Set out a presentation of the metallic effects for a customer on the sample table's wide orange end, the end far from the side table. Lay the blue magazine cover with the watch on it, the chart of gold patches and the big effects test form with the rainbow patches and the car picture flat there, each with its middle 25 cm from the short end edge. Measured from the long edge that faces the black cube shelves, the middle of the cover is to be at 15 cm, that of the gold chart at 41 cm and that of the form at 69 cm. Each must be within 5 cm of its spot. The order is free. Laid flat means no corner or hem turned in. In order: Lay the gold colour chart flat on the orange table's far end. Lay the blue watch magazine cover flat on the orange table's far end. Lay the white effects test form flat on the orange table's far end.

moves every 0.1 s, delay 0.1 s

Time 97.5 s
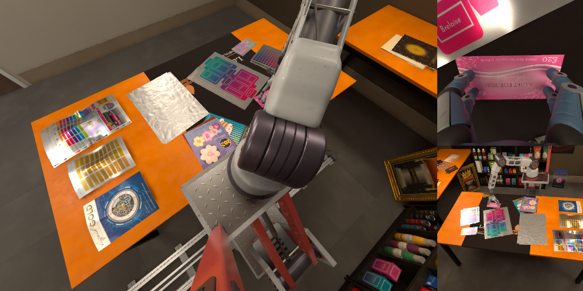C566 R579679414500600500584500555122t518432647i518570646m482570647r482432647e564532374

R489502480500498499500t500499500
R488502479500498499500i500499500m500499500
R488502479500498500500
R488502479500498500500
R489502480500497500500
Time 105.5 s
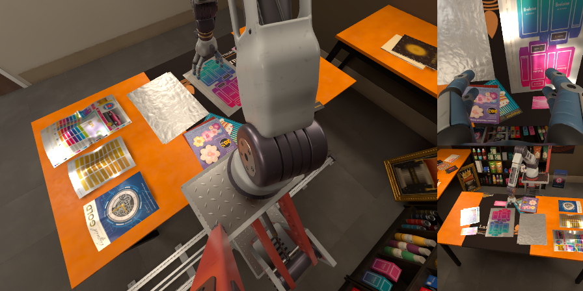C566 R486630413500600501580499559122t518431647i518569647m482569647r482431646e504495353

hold
hold
hold
hold
hold
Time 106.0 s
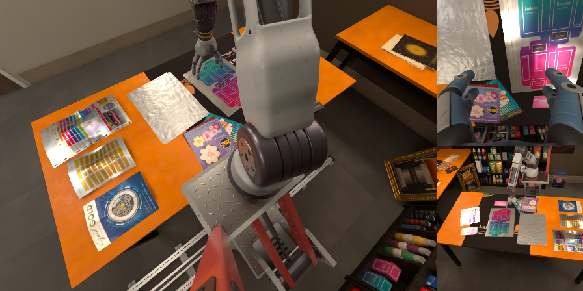C566 R486630413500600500580500559122t518431647i518569647m482569647r482431646e504495354

hold
hold
hold
hold
hold
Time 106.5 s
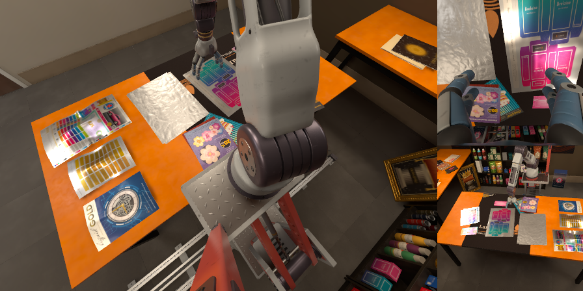C566 R486630413500600500580500559122t518431647i518569647m482569647r482431646e504495354

done
